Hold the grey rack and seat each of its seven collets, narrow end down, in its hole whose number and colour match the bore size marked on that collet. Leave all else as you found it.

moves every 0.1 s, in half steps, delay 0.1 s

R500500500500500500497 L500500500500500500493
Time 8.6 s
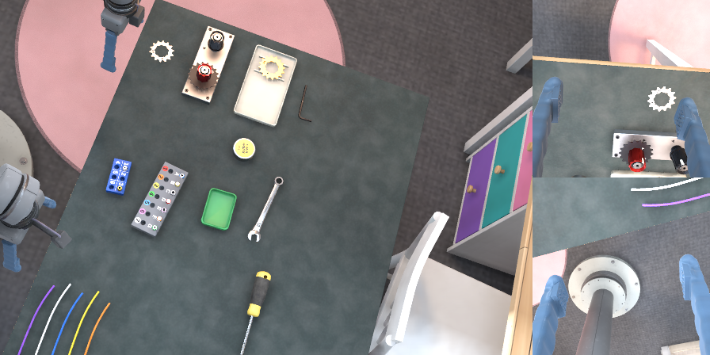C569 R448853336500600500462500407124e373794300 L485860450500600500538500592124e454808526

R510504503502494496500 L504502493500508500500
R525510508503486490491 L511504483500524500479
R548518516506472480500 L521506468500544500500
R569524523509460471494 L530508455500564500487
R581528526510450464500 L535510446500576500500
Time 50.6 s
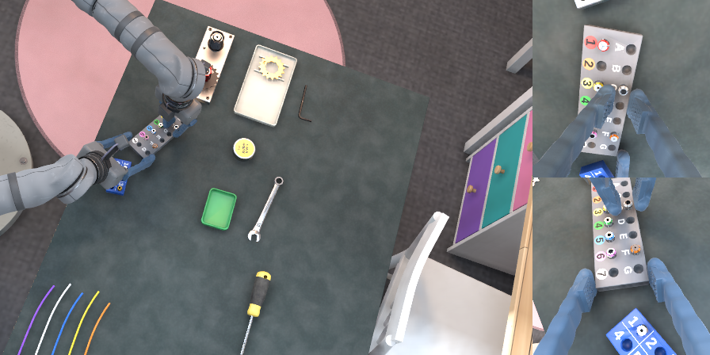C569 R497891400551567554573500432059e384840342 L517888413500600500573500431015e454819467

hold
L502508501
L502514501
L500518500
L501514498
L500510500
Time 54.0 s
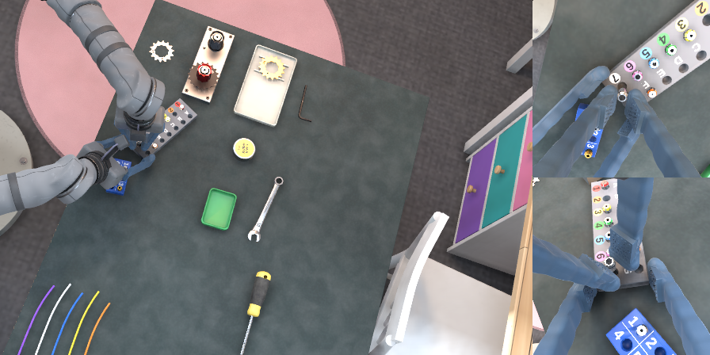C569 R497891400551567554573500432059e384840342 L497886400500600500600500494010e448828467

L499514502
L499520502
L500518500
L498516499
L500516500
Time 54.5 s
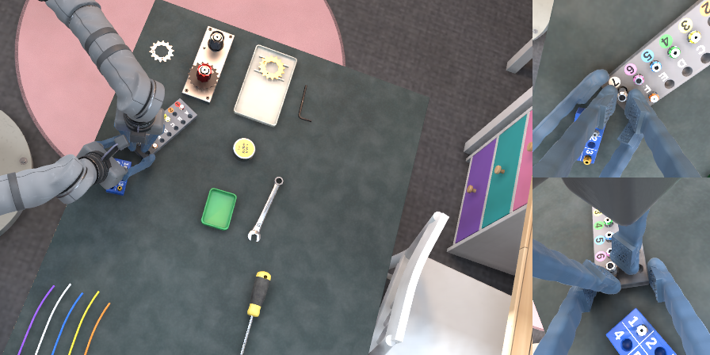C569 R497891400551567554573500432059e384840342 L497889400499600500600501494010e447829467

L500512500
L500508500500500500505
hold
hold
hold
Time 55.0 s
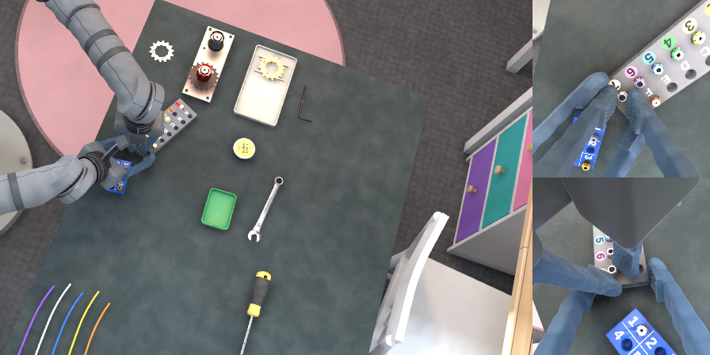C569 R497891400551567554573500432059e384840342 L497891400499600500600501494010e447829467

hold
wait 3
L500490500
L502482501
R501500498 L506480501498492499500
L511486501500484500500
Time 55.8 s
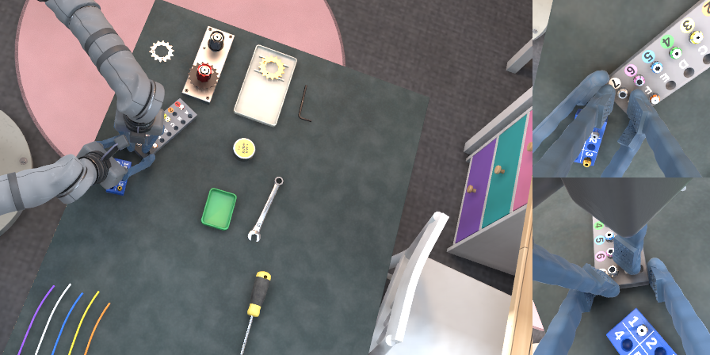C569 R497891400551567554573500432059e384840342 L497889400500600500600500494015e447829467

L517492502500474500500
L521496502500468500500
L525498504501464498500
L525500504501462498500
L523500503500462500500
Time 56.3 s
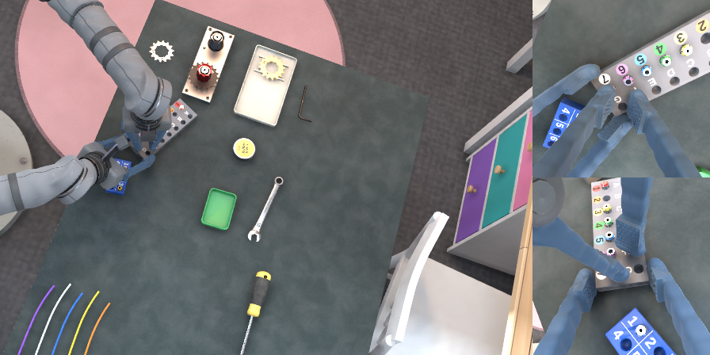C569 R497891399551567554573500432059e384840342 L501887401500600500599500516015e448827466

L523502503500464500500
L521502504500470500500
L517504502500476500500
L510502503500484500500
hold
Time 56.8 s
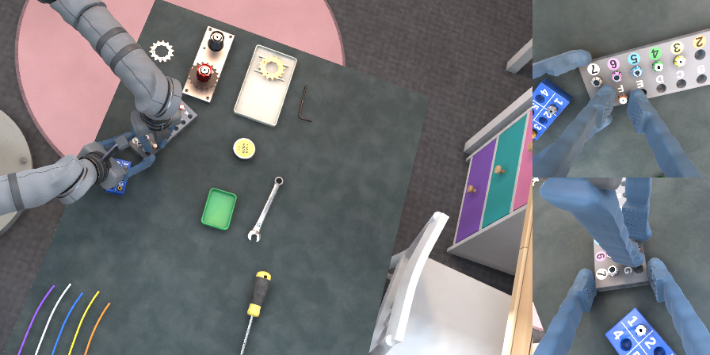C569 R498891399551567554573500432059e384840342 L506888402499600500592501539015e449824463

hold
hold
hold
L499508502500486500500
L499514502500474500500
L499516502500476500500
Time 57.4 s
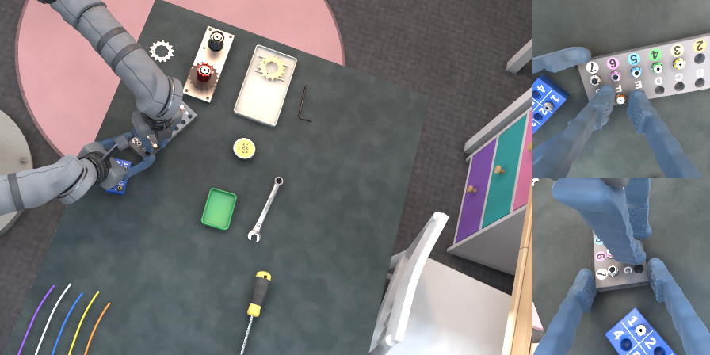C569 R498891399551567554573500432059e384840342 L506888402500600500589500545015e449824463

L500514500
L500510500
hold
hold
L498502499500500500494
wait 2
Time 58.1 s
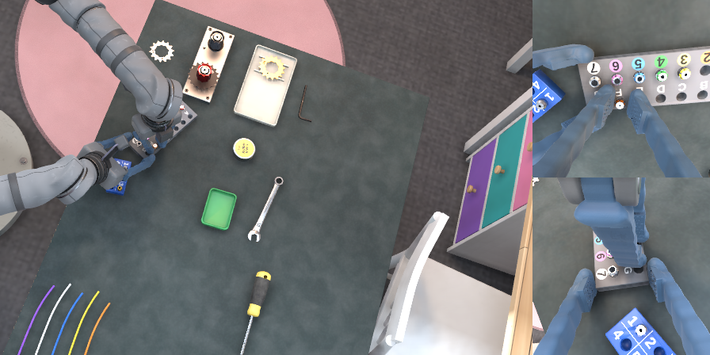C569 R498891399551567554573500432059e384840342 L506891402500600500585500552016e448824462

hold
L500502500
hold
hold
hold
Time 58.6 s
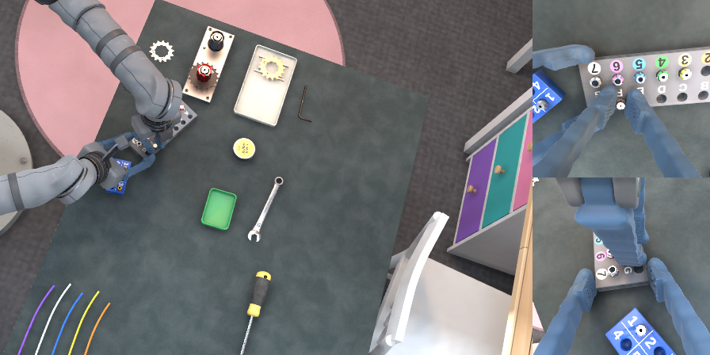C569 R497891399551567554573500432059e384840342 L506891402500600500585500552010e448824462

L500498500
L500494500
L500490500
L500486500
L502480501
L501474503500502500500
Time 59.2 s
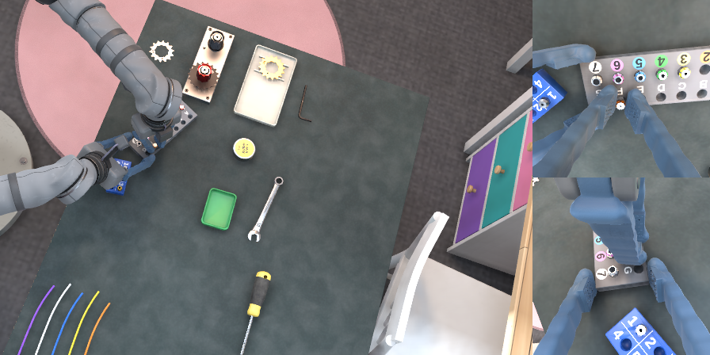C569 R498891399551567554573500432059e384840342 L506889402500600500585500552010e449824463

L506478510500516500500
L511486522500534500500
L518494534500556500500
L522496541500570500500
L524496544500580500500
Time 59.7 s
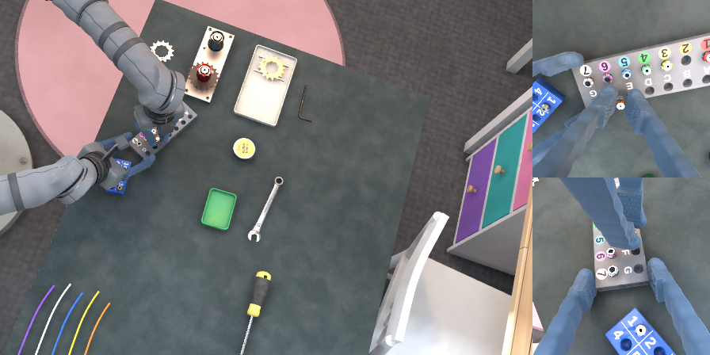C569 R498891399551567554573500432059e384840342 L508885405500600500593500537010e450824466

L525498547500582500500
L525498547500582500500
L525500547500582500500
L527502548500582500500
L525504547500580500500
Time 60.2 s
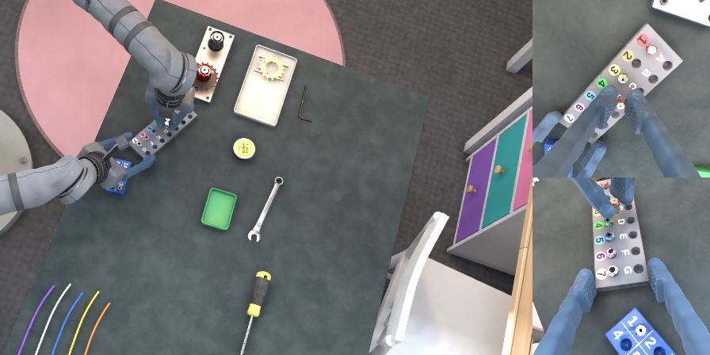C569 R497891399551567554573500432059e384840342 L513885415500600500597500476010e453823473

L522504541500570500500
L517502532500556500500
L510500519500534500500
hold
hold
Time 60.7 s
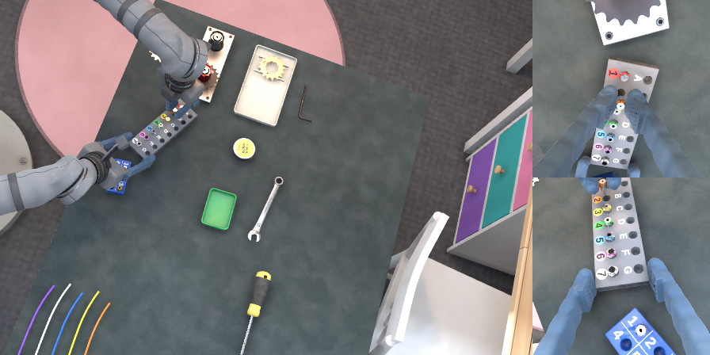C569 R498891399551567554573500432059e384840342 L518886423500600500574500433010e454822478

hold
L500508500
L499514497
L499518497
L499518497
